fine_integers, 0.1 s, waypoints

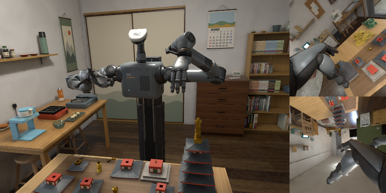R 547 -26 524, 70 51 50, -17 80 -58, 96, tips 17 -13 122, 29 106 123, 6 107 125, -18 107 121. L 499 344 478, 0 0 -100, -100 0 0, 96, tips 17 13 122, 29 -106 123, 6 -107 125, -18 -107 121. Base. Camera 1344 505 681, -90 -34 -28, -34 94 -4
54663,-2582,52426,-6548,8136,-916,9600,1694,-1276,12192,2906,10598,12349,560,10702,12460,-1798,10684,12106,49943,34403,47783,22212,-22213,-4,9600,1684,1263,12196,2906,-10597,12349,560,-10689,12459,-1799,-10703,12099,0,0,0

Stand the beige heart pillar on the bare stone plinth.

58642,-5005,50472,-2084,14528,1640,9600,1682,-1267,12194,2905,10594,12350,560,10697,12462,-1797,10676,12109,49959,34431,47729,22213,-22214,-1,9600,1684,1263,12196,2906,-10597,12349,560,-10689,12459,-1799,-10703,12099,0,0,1
